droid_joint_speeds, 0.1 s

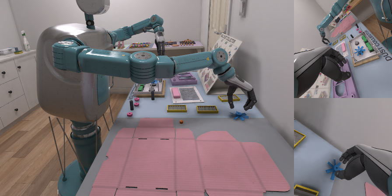R joints 96 15 -77 43 52 -63 43, 775 -190 48, 0 0 -100, 98 -18 0, 35, tips 15 22 125, 24 72 125, 6 72 125. L joints 83 86 -52 114 120 -77 -42, 431 334 167, 0 0 -100, -33 94 0, 30, tips 15 -24 124, 23 -70 125, 6 -69 125. Torso joints 168. Base. Camera 513 -970 418, -13 91 -39, 99 11 -6

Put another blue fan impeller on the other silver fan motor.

[-0.07, -0.03, -0.01, -0.09, -0.03, 0.10, -0.01, 0.63, 0.000, 0.000, 0.000, 0.000, 0.000, 0.000, 0.000, 0.000, 0.000, 0.00, 0.00, 0.00, 0.00, 0.00, 0.00, 0.00, 0.68, 0.000, 0.000, 0.000, 0.000, 0.000, 0.000, 0.000, 0.000, 0.000, 0.000, 0.000, 0.000, 0.00]
